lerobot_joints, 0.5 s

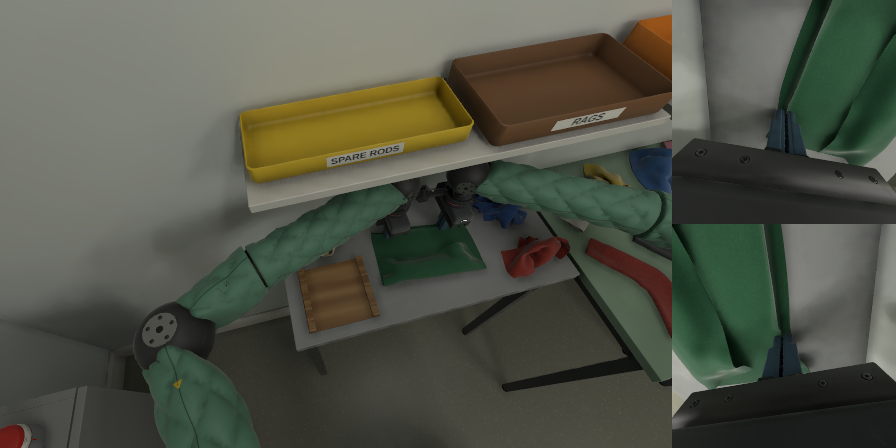R joints 86 40 -86 100 86 -91 -31, 797 -146 13, 1 0 -100, 100 3 1, 2. L joints 88 27 -90 94 87 -89 -21, 805 4 13, 1 0 -100, -100 -3 -1, 2. Torso joints 459. Base. Camera 417 211 748, 52 -9 -85, -21 -98 -3
{"right_j1.pos": 85.8, "right_j2.pos": 40.0, "right_j3.pos": -86.4, "right_j4.pos": 100.5, "right_j5.pos": 86.3, "right_j6.pos": -90.9, "right_j7.pos": -31.3, "right_grip.pos": 2, "left_j1.pos": 88.2, "left_j2.pos": 26.7, "left_j3.pos": -89.6, "left_j4.pos": 94.4, "left_j5.pos": 87.5, "left_j6.pos": -89.3, "left_j7.pos": -20.8, "left_grip.pos": 2, "t1.pos": 459.1, "forward.pos": 0.0, "left.pos": 0.0, "turn_left.pos": 0.0}

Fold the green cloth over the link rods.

{"right_j1.pos": 85.7, "right_j2.pos": 40.1, "right_j3.pos": -86.5, "right_j4.pos": 100.9, "right_j5.pos": 86.5, "right_j6.pos": -90.9, "right_j7.pos": -31.0, "right_grip.pos": 0, "left_j1.pos": 88.1, "left_j2.pos": 26.9, "left_j3.pos": -89.7, "left_j4.pos": 95.0, "left_j5.pos": 87.5, "left_j6.pos": -89.4, "left_j7.pos": -20.4, "left_grip.pos": 1, "t1.pos": 459.1, "forward.pos": -0.1, "left.pos": 0.0, "turn_left.pos": 0.0}
